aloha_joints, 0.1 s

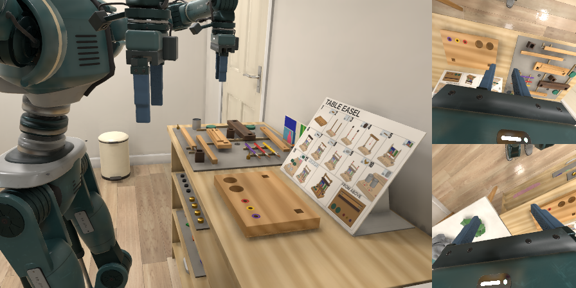R joints -11 125 25 134 122 -74 50, 303 -264 352, 0 0 -100, 0 100 0, 110. L joints 103 47 -89 108 -78 99 -105, 424 194 343, -1 2 -100, -22 97 3, 36. Torso joints 481. Base. Camera 411 -822 483, 1 94 -33, 100 1 4
[1.804, 0.821, -1.552, 1.892, -1.365, 1.724, -1.833, 0.32, -0.195, 2.184, 0.429, 2.338, 2.135, -1.289, 0.881, 1.00, 0.481, 0.000, 0.000, 0.000]

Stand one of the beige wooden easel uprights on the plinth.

[1.760, 0.961, -1.600, 1.973, -1.429, 1.688, -1.772, 0.32, -0.196, 2.183, 0.430, 2.335, 2.137, -1.291, 0.877, 1.00, 0.481, 0.000, 0.000, 0.000]
